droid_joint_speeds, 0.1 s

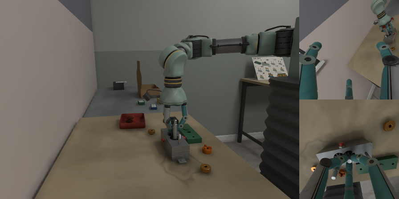R joints 89 34 -98 95 -121 97 -14, 522 -167 76, 0 0 -100, -70 -71 0, 9, tips 0 -12 146, 12 7 146, -10 6 146. L joints -20 61 41 138 -97 44 -124, 417 309 325, 79 -61 -11, -61 -76 -21, 142, tips 0 82 147, 71 -41 147, -71 -41 147. Torso joints 422. Base. Camera 725 465 337, -18 -96 -23, -98 19 -2

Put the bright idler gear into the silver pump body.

[-0.04, -0.01, -0.01, -0.02, -0.02, -0.04, 0.01, 1.00, 0.000, 0.000, 0.000, 0.000, 0.000, 0.000, 0.000, 0.000, 0.000, 0.00, 0.00, 0.00, 0.00, 0.00, 0.00, 0.00, 0.00, 0.000, 0.000, 0.000, 0.000, 0.000, 0.000, 0.000, 0.000, 0.000, 0.000, 0.000, 0.000, 0.00]
